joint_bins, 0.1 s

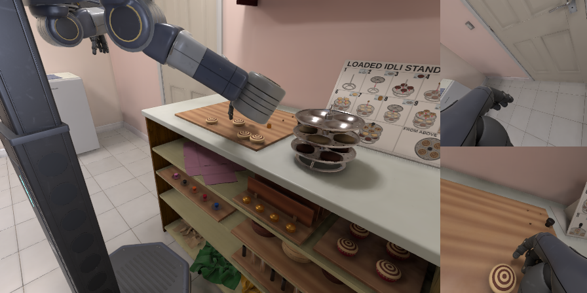R joints 58 60 -97 109 24 -75 90, 509 -198 936, 13 23 -97, 86 -50 0, 43, tips 15 7 124, 16 86 126, 6 44 74, -10 41 66, -22 39 60. L joints -1 103 71 111 -73 -93 -72, 335 505 1167, 0 0 -100, -79 -61 0, 96, tips 15 12 123, 21 -106 124, 4 -106 125, -13 -107 122, -28 -104 102. Torso joints 633. Base. Camera -237 -687 1230, 70 56 -44, 62 -78 -1

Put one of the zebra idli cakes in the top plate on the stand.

127 126 126 125 125 130 129 99 127 131 128 127 126 128 128 128 128 128 128 128 128 128 128 128 128 128 128 128 128 128 255 128 128 128 128 128 128 128 128 128 128 128 128 128 128 128 128 128 128 128
